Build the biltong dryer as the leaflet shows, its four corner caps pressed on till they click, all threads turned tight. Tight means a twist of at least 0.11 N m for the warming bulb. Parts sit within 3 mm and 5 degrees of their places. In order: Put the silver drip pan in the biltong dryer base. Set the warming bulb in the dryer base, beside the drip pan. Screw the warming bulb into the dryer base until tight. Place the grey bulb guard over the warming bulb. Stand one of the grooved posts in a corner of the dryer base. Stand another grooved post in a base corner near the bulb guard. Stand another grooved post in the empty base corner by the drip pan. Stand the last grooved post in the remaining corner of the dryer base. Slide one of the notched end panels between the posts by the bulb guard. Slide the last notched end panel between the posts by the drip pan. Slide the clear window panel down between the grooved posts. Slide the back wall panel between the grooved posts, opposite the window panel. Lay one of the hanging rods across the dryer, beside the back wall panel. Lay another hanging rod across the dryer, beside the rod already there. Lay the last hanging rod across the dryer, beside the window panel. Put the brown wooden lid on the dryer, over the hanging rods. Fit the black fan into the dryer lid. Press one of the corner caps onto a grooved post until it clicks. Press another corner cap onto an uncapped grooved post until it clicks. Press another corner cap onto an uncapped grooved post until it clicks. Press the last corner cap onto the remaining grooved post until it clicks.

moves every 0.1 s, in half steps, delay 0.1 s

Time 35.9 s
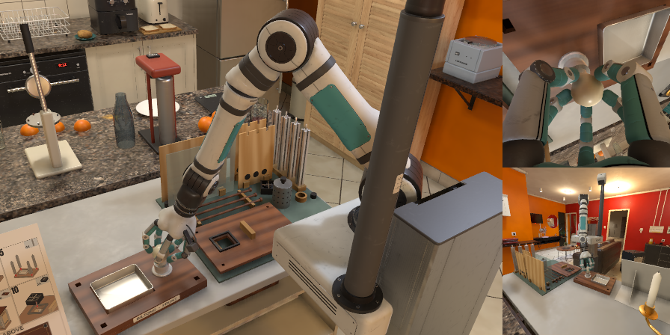C532 R448709480458591496418464544043t500471646i529491647m518525646r483524647l473492647e519561466

Rt500494500m505506500r496506500l493497500
Rt500495500i504499500m503505500r497504500
Rm501502500
Rm499499500
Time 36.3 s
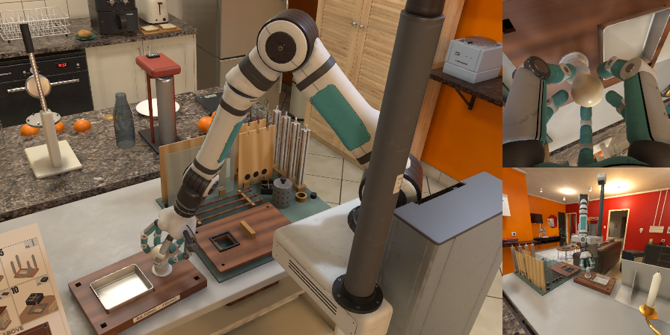C532 R448709480458591496418464544056t500465646i534489647m522530646r479529647l466489647e519561466

hold
Rm499499501
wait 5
R503498500501492499500
R503498500500478497500
R503498500501472496500
